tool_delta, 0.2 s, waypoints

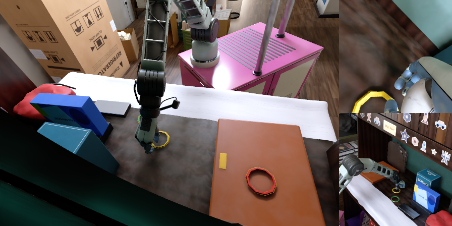R -131 514 321, 0 100 -1, -36 -1 -93, 11, tips 14 22 90, 14 56 91, 5 36 62, -8 33 56, -18 33 50. Camera 526, -11 74 67, 99 15 0

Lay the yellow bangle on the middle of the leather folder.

R501500505500500500501t500500500i500500500m500500499r500500500l500500500
